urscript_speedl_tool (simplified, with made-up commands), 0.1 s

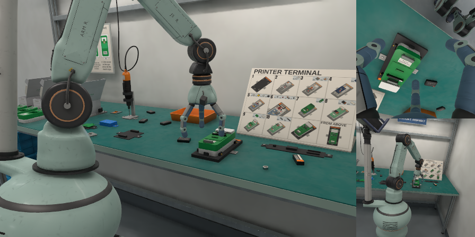R 70 267 861, 0 100 0, -85 0 53, 113, tips 0 -65 147, 56 33 147, -56 32 147. Base. Camera 1172, -1 25 97, 100 4 0

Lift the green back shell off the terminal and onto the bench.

speedl(in_tool([0.000, 0.000, 0.000, 0.00, 0.00, 0.00]), a=5)
rq_move(51)
set_thumb([0.000, 0.000, 0.000])
set_index([0.000, 0.000, 0.000])
set_middle([0.000, 0.000, 0.000])
set_base([0.224, 0.031, -0.04])
